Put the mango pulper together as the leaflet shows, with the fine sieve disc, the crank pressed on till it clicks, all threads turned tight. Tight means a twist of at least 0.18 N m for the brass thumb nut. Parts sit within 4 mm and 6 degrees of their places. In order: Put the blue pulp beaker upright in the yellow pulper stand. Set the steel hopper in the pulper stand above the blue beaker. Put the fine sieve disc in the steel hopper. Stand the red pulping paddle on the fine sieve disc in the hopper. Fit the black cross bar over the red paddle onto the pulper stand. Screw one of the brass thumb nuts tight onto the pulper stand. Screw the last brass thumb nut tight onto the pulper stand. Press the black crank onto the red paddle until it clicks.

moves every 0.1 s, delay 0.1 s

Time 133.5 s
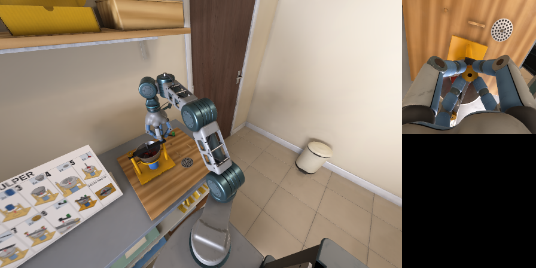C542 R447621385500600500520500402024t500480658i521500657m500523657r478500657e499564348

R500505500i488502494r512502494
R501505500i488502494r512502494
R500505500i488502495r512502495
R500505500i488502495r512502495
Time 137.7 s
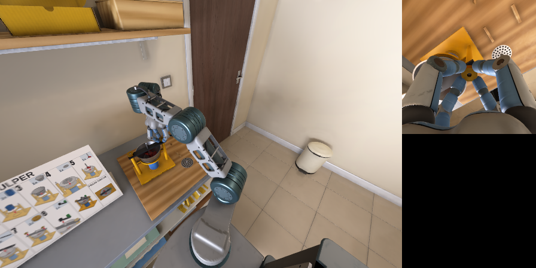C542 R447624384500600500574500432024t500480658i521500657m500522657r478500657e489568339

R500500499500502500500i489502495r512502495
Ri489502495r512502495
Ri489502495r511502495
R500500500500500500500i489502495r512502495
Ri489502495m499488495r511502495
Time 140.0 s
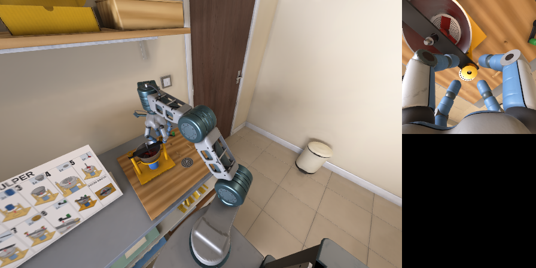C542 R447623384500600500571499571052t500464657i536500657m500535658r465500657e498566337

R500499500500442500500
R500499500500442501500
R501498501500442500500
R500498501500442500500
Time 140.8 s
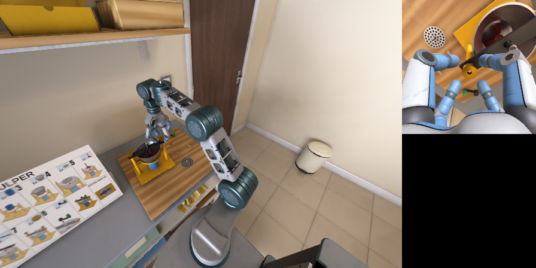C542 R447622384500600500418500557052t500464657i536500657m500535658r465500657e503567341

R500501499499442500500
R500501500499442500500
R499501500500442500500
R500500500500442500500
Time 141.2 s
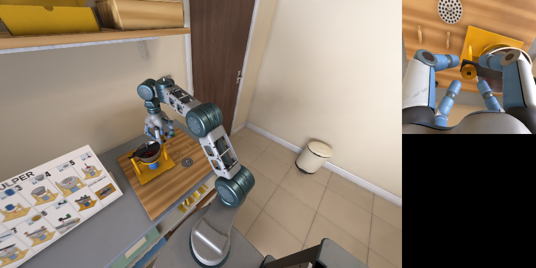C542 R447622384500600500404500474052t500464657i536500657m500535658r465500657e503566344

R501500500500442500500
R500501500500442499500t500504500i495500500m500495500r504500500
R500501500500442499500
R500502500500447500500t500504500i495500500m500495500r504500500e495502507
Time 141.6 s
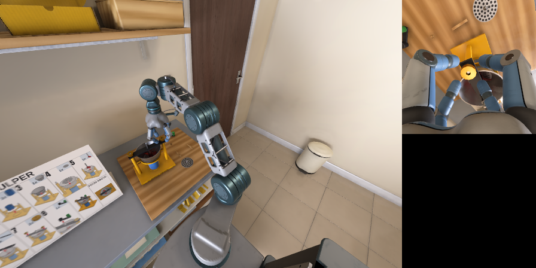C542 R447623384500600500458500409051t500465657i535500657m500535658r466500657e500567348

R500504500500458500500t500504500i496500500m500496500r504500500
R501504499500473500500t500501500i497500499m500497499r502500499e501503501
R499502500500488500500t500504499i493500498m500492498r507500498e502501498
Rt500501500i499500500m500498500r501500500
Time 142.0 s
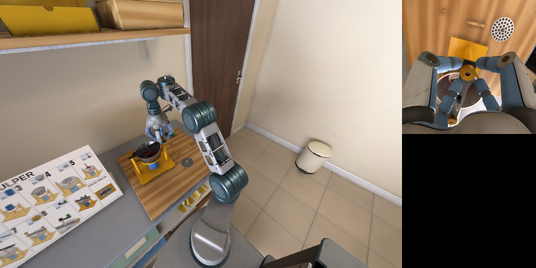C542 R447624384500600500520500402040t500470657i530500657m500529657r470500657e499568350

R500500500t500503499i495500499m500495499r505500499
Rt500499500i500500501m500501500r499500500
Rt500503499i495500498m500496498r504500498
Rt500502501i498500501m500498501r502500501
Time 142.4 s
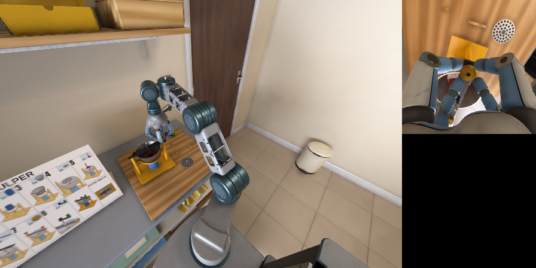C542 R447624384500600500522500403034t500472656i525500656m500525656r474500656e499568350

Ri497500501r501500502
R500500500500506500500t500502501m500499502r501500502
R500500500500517500500t500504501i497500501m500497501r503500501
R500500500500531500500t500505500i496500500m500495500r505500500
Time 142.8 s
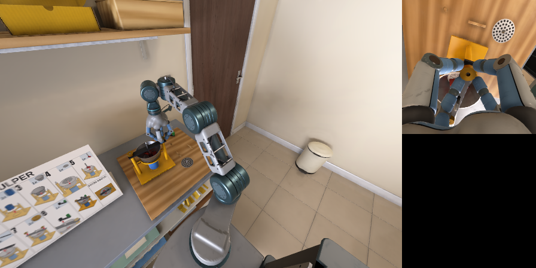C542 R447624384500600500519500402030t500474657i523500657m500523657r475500657e499568350

R500500500500546500500t500505500i495500500m500495500r505500500
R500500500500556500500t500502498i497500498m500497498r503500498
R500500500500559500500t500505497i492500496m500492496r508500496
R500500500500559500500t500508496i488500494m500487494r513500494
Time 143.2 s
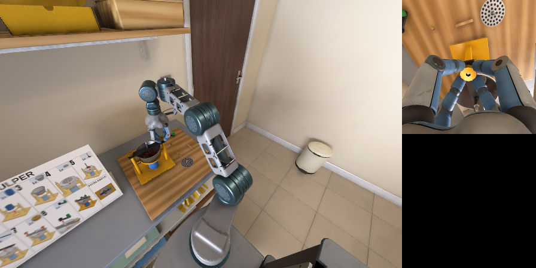C542 R447624384500600500458500409025t500477658i521500658m500521658r477500658e501568347

R500500500500558500500i488500494m500487494r513500494
R500499501500558500500
R500499501500559500500
R501499501501559500500
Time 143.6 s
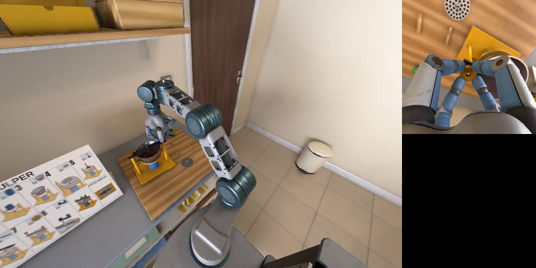C542 R447624384500600500403500475023t500478657i520500657m500520658r478500657e503567344

R501499501501559500500
R501499500500559500500
R501499501500559500500
R501499501500558500500
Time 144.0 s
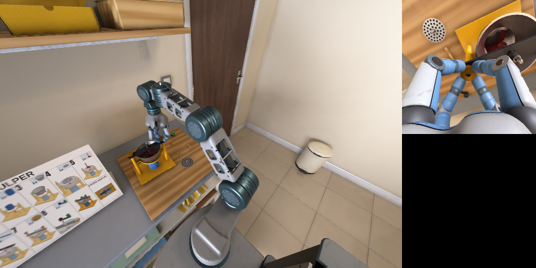C542 R447624384500600500419500559023t500478657i520500657m500520658r478500657e503567340

R502499500500558500500
R502499500500559500500e499502498
R502500500500559500500
R502499500500559500500
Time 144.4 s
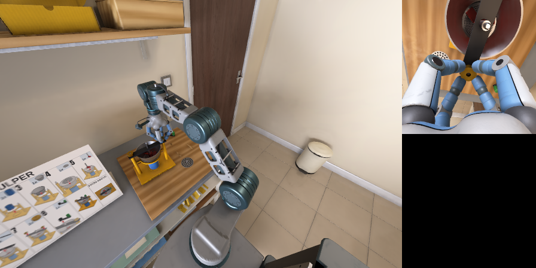C542 R447624385500600500493500600023t500478657i521500657m500520658r478500657e502568338

R502499499500559500500
R502500499500559500500
R502499499500559500500e496497498
R501499499500558499500
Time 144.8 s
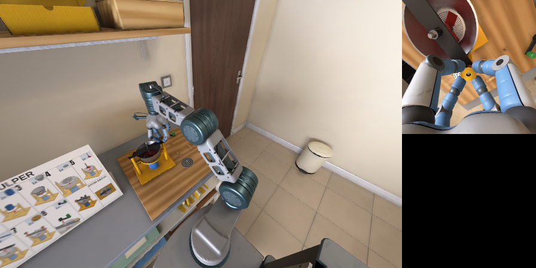C542 R447624385500600500573501568023t500478657i521500657m500520657r479500657e499569337

R501500499500558499500
R501500498500559500500
R501499498500559500500
R500499499500553499500
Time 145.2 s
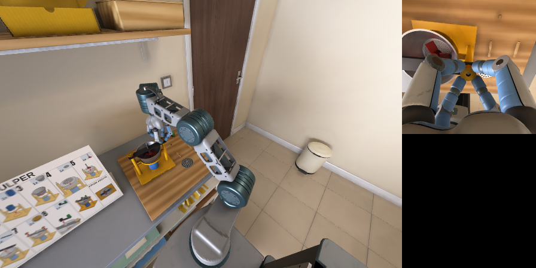C542 R447625384499600500599501487023t500478657i521500657m500520657r478500657e495570338

R500500499500541499500
R500499499500527499500
R500499499500513499500
hold
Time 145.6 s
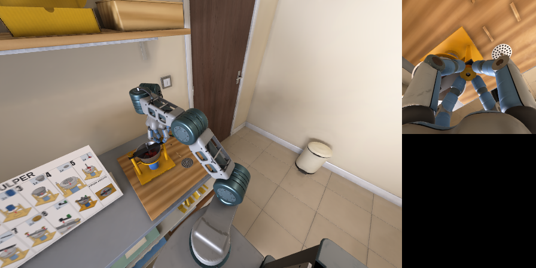C542 R447625384500600500571500430023t500478657i521500657m500520657r478500657e491569339

hold
R501499499500498500500t500506498i490500496m500490496r509500496
Rt500502499i496500498m500496498r504500498
R500499499500498500500t500499500i501500500m500501500r499500500
